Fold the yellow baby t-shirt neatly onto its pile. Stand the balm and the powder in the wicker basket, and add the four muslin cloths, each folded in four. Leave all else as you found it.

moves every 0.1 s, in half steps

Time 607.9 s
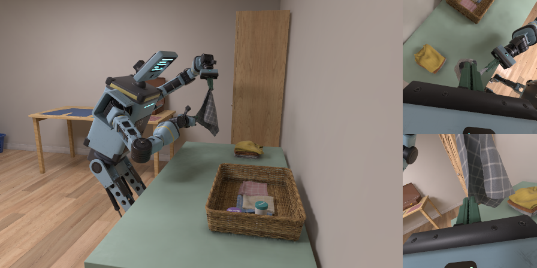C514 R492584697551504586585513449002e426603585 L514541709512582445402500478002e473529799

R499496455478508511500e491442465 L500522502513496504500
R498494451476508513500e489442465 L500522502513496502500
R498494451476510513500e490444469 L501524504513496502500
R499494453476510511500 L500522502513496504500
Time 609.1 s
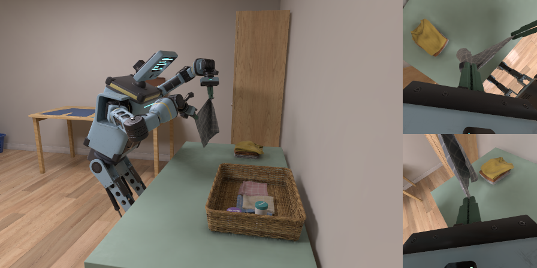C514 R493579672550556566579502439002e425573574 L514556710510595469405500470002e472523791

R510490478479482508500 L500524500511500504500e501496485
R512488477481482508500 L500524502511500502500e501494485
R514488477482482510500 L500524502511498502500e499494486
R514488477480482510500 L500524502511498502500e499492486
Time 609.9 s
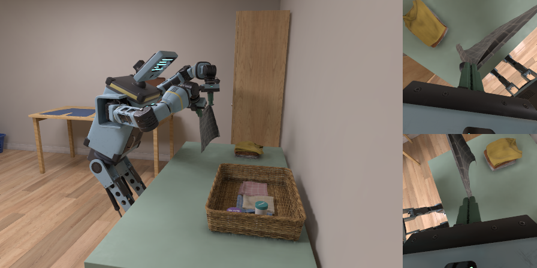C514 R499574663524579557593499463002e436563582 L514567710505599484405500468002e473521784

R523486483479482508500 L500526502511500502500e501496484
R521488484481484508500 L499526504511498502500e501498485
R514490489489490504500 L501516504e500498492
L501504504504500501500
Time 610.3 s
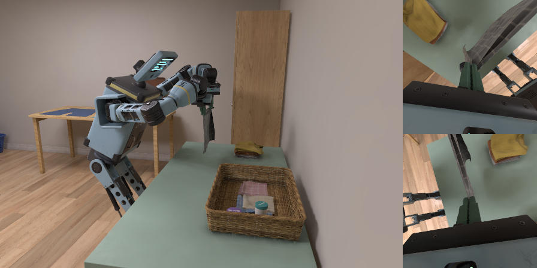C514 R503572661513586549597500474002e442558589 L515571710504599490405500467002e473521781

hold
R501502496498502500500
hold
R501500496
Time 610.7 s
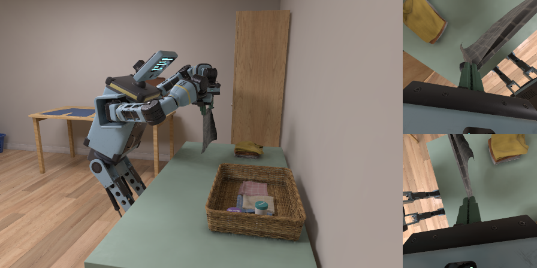C514 R503572661513586548597500474002e442558589 L514571710503599490405500468002e473521781

hold
hold
hold
hold
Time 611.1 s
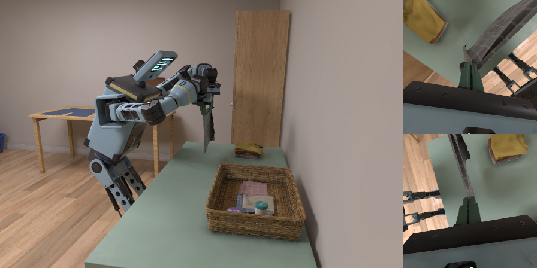C514 R503572661513587548597500474002e442558589 L514571710503599490405500468002e473521781

hold
hold
hold
hold
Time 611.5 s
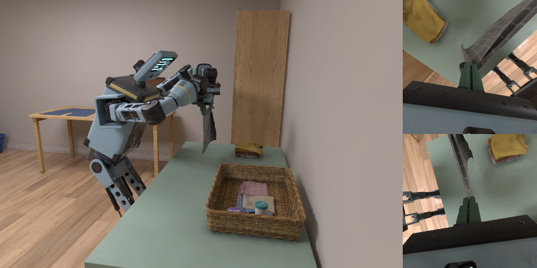C514 R503572661513587548597500474002e442558589 L514571710503599490405500468002e473521781

hold
hold
hold
hold
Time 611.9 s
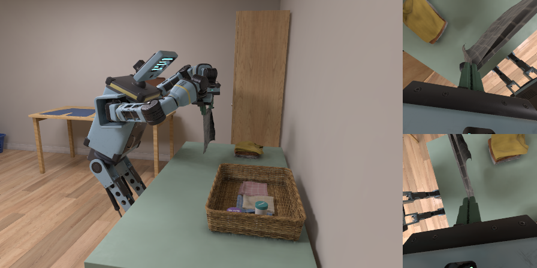C514 R503572661513587548597500474002e442558589 L514571710503599490405500468002e473521781

hold
hold
hold
R518502496498500498500 L515508503504506497500
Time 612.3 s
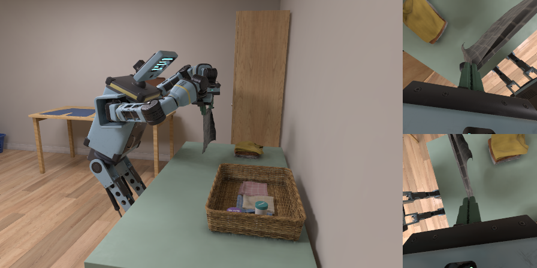C514 R503572661513587548597500474002e442558589 L514571710503599490405500468002e473521781

R535504499497498495500 L529516500505512495500
R541508500495496493500 L535522501507514495500
R539510500495498493500 L533522502509514494500
R537510501496498493500 L529520500507514495500
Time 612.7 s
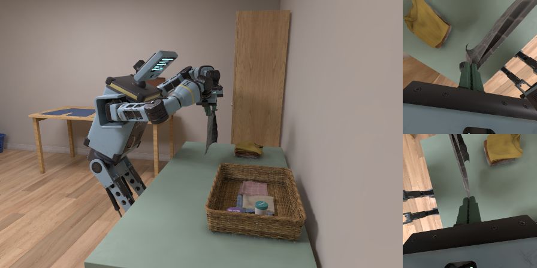C514 R511573661515587546597496477002e446557593 L521575709506600494403504476002e476523777

R535510501496496493500 L529520500507516493500
R533514502495496493500 L529522500507516493500
R531514500495498493500 L529526502507514495500
R531516500496500493500 L527526503505510493500
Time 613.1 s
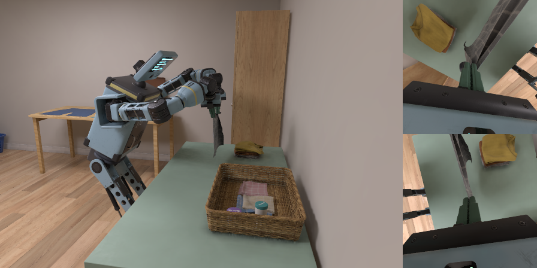C514 R517576662517588544598491480002e449558597 L527580709510600498401509487002e478527774

R529518500498500492500 L527526501500506492500
R529522500498500492500 L527528503498504492500e506510499
R529524502498500492500 L527530505501504494500
R527528501498502492500 L525530503500504492500
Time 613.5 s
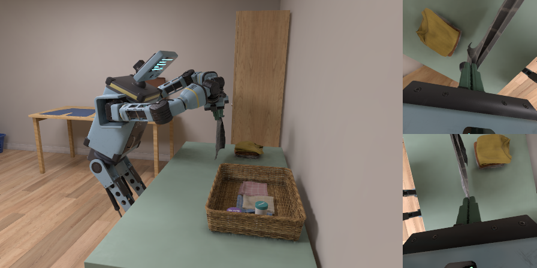C514 R523580662521588543597486481002e451559600 L532586710514599497401514490002e479529773

R522528500500502492500 L523530504498504492500
R516530499500500492500 L517532505498504492500
R510530498498500492500 L511532502500504492500
R501532494 L502534498501508496500
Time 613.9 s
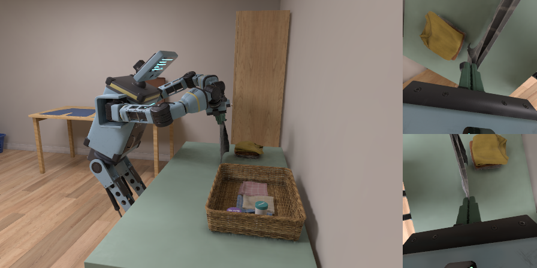C514 R527586663526587542596481481002e451563599 L536592710520598496402520493002e481532774

R494532489 L493536493502510498500
R487534484 L485534489502512500500
R484530479 L483530487504512499500e501502494
R479522478 L480524484502510500500
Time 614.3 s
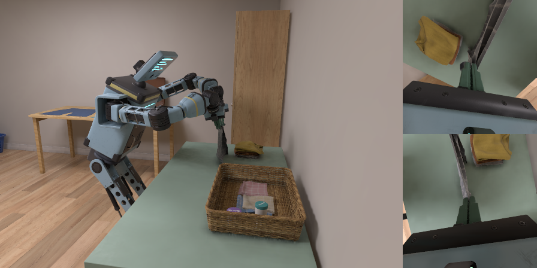C514 R524593660526587542596480481002e448567595 L534599707520598496402521501002e481534773

R479514478 L478516484502506500500
R479512478 L478514484502504500500
R479510478 L478514484502504500500
R475510476 L476512484502506500500
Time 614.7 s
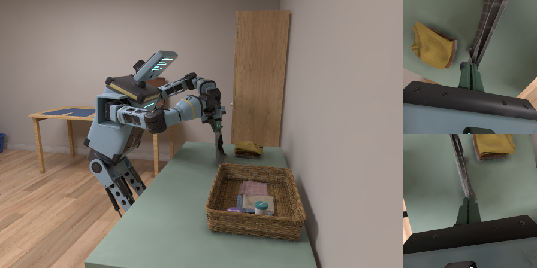C514 R520596656526587542596480481002e444569590 L529602703521598496402521505002e482534771

R473508477 L474510483502506500500
R473506475 L472508481502504502500
R472504473 L470508482502504502500
R470502473 L469506480502506500500
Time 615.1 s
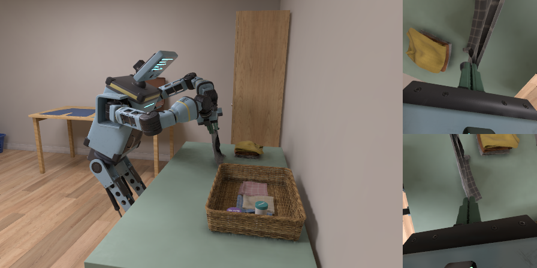C514 R514597652527587542596480481002e439570585 L523604699520598496402520508002e482534769

R471502475 L470504482502506500500
R480500482 L482502489
L493502497
L500500502502500500500
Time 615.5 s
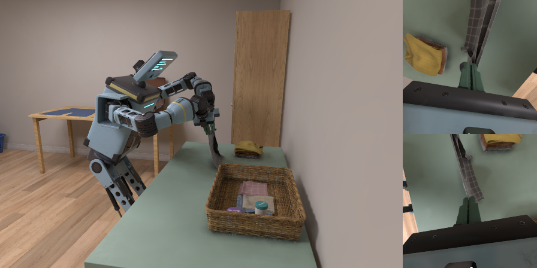C514 R510597649526587542596480481002e435571581 L519604695520598495403521511002e481533768

L501502504
hold
hold
hold
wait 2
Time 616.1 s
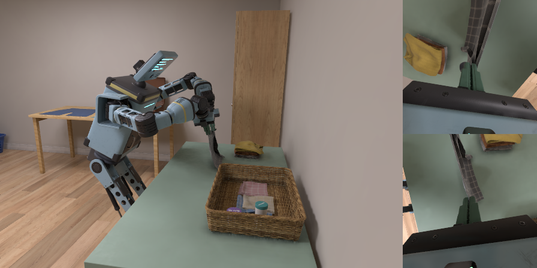C514 R510598649526587542596480481002e435571581 L519604695520598496403521511002e481533767

Le507518507
Re495492495 L500500502e515538513
Le518548517
Le517552515
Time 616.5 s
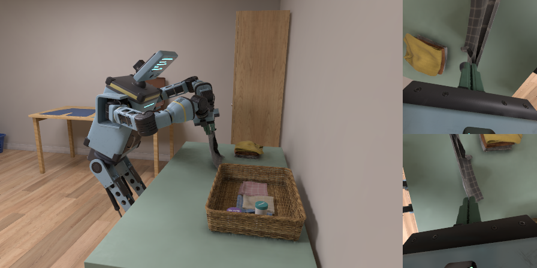C514 R510597649526587542596480481002e435570581 L519604695520598496403521511002e484539769

Le516550511
Re500502500 Le514554509
L502498502e511552506
R496502499 L498502502e509548504
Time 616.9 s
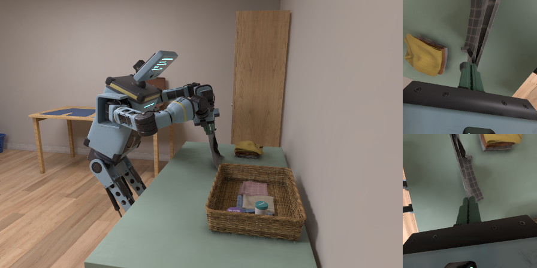C514 R510598649526587542596480481002e435570581 L519604695520598496403520511002e487550771

R482510502 L485510505e505534507
R470516504500502498500 L475512505502502500500e501514514
R464522505 L468518504e500506510
R465522507 L468518502502502500500
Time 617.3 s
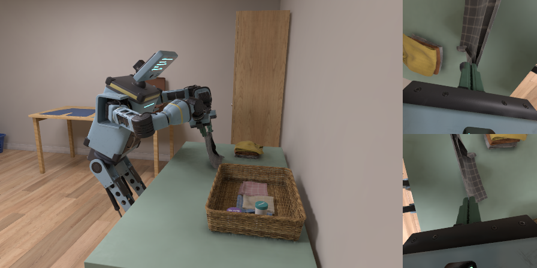C514 R504601650527587542596479481002e432571579 L514607696520598497403521512002e487555773

R465522507 L470520502500502500500
R465524507 L470522504500504500500
R465524507 L470520504
R465524509502500500500 L470520502502504500500e503526504
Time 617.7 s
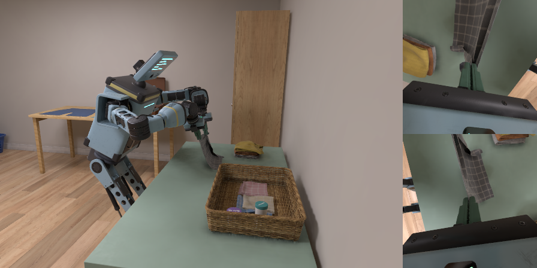C514 R497606651527587542596479480002e427573576 L507612697521598497403521514002e487557774

R467526509 L470522502e505574503
R467526507 L472522502500502500500e502602502
R467526507 L472524504500502500500e496598499
R467526507 L472524504e493582495
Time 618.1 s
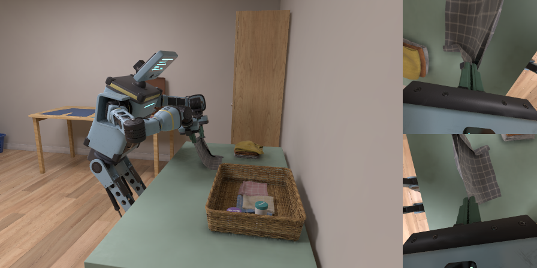C514 R490612653528586542596479480002e423576573 L501617697521598497403521516002e488574774

R466528505 L472526504500502500500e491570496
R466532505500500500500 L472528504e489562496
R469528506 L472526504502504500500e487554496
R469530506 L472528504e485550497
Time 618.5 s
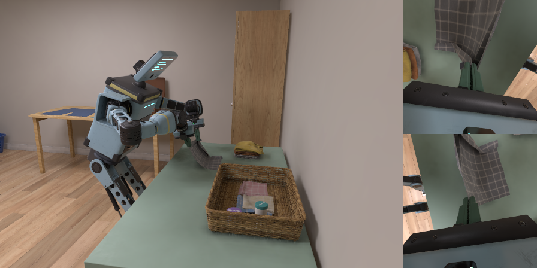C514 R483618654528586542596479480002e419578571 L495622698521598497404521518002e485588774

R471532506 L474528503500502500500e485546499
R471534506 L475528505500502500500e486544501
R469534506 L475530505e486542501
R471532506 L475528505500502500500e484540501
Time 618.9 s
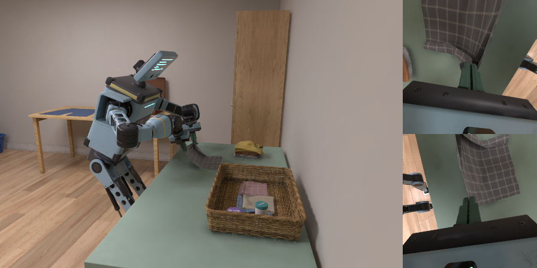C514 R476625655528586542596479480002e415581570 L490629699521598497404521519002e482598774

R471534506 L476530505500504500500e482538504
R471534506 L476530505e482534504
R471536506 L475530505e484532503
R471538508 L475532505e484532503
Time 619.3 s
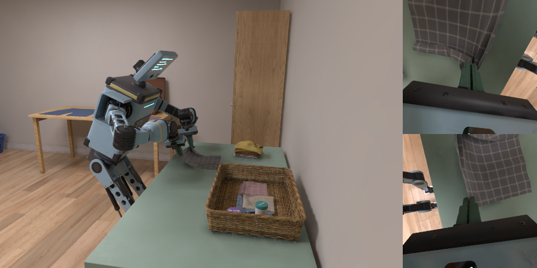C514 R470633656528586542596479480002e411584569 L484635700520598497404521521002e478605774

R473538507 L476532505502502500500e483530505
R475536507 L478530504e483528505
R475538507 L478532504500502500500e483526507
R477536507 L481530506500502500500e485524509
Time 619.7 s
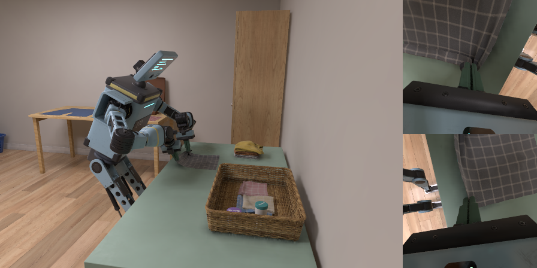C514 R464641658528586542596479480002e409587569 L480642701520598497405521522002e475611775

R486520503 L488516502
hold
hold
hold
hold
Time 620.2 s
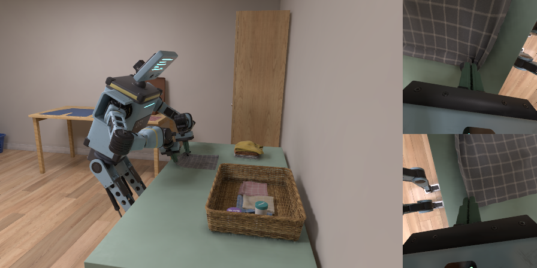C514 R463643658528586542596479480002e408589569 L479644701521598497405521523002e474613776

L500498500500502500510
L500498500500502500514
L500498502498502500500
L500494502498504500500
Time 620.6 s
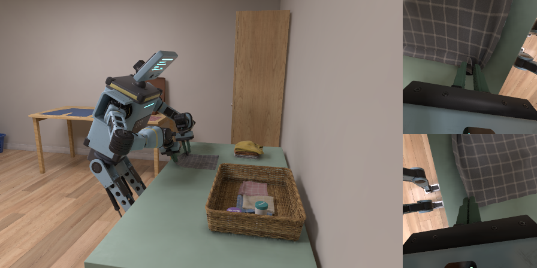C514 R463643658528586542596479480002e408589569 L479643701520598496405521524016e474613776

L500484502500508502500
L500470502505514505503
L498456502505518505500
L498448502505520505500e525458495
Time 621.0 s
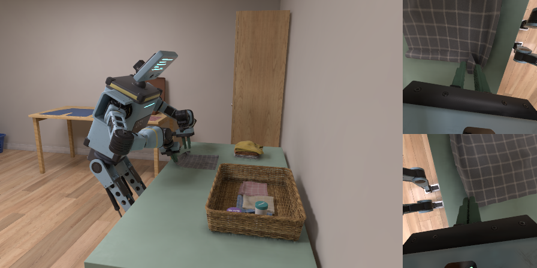C514 R463643658528586542596479480002e408589569 L478636702517598496408517535019e476610775

L499452506505520505500e531444502
L501462506505520505500e528440509
L501476506505526503500e525440515
L501486504502534500503e522440520
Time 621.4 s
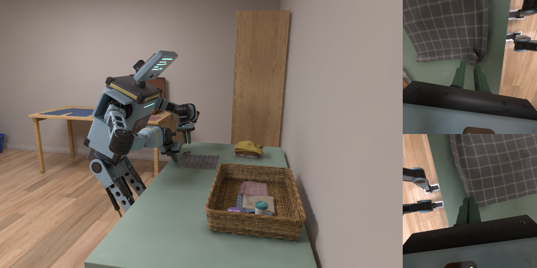C514 R463643658528586542596479480002e408588569 L479628703514599497415514551019e482597777

L501492506502538498500e512458520
L501490506502538498504e505476515
L501492506502538498500e503486514
L503494504502538498500e503488514
